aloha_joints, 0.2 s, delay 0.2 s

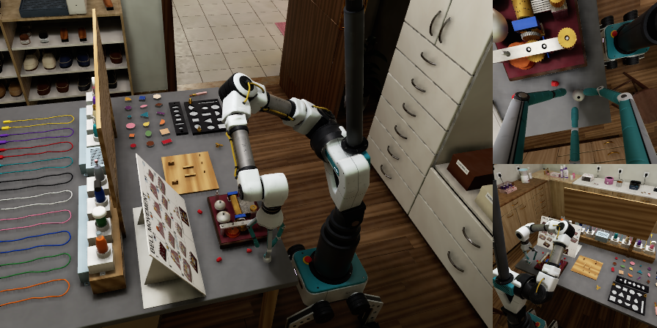R joints 136 1 -109 101 -60 69 130, 399 156 50, 0 -1 -100, -75 66 -1, 41, tips 0 -27 199, 23 13 199, -24 14 200. Torso joints 175. Base. Camera 758 982 1228, -23 -71 -67, -96 26 6
[2.376, 0.020, -1.907, 1.761, -1.044, 1.204, 2.264, 0.24, 0.000, -0.027, 0.199, 0.023, 0.013, 0.199, -0.024, 0.014, 0.200, 0.175, 0.000, 0.000, 0.000]

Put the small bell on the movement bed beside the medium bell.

[2.361, -0.011, -1.904, 1.753, -1.057, 1.184, 2.258, 0.24, 0.000, -0.027, 0.199, 0.024, 0.014, 0.199, -0.024, 0.014, 0.200, 0.175, 0.000, 0.000, 0.000]
